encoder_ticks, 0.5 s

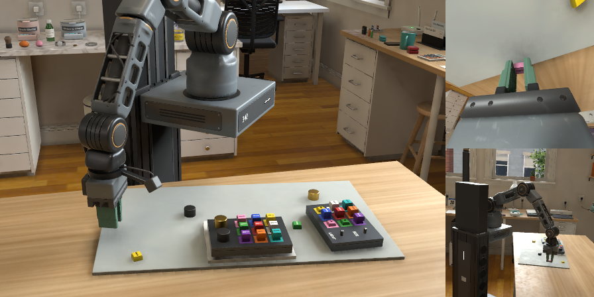R joints 89 56 89 0 35 -107, 71 -504 845, 0 0 -100, 31 -95 0, 17. Torso joints 572. Base. Camera 664 -1268 1392, -38 84 -38, 91 41 1
3057,2687,3056,2046,2449,836,17,572,0,0,2048

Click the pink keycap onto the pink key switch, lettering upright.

2909,2570,3189,2048,2431,932,0,572,0,0,2048
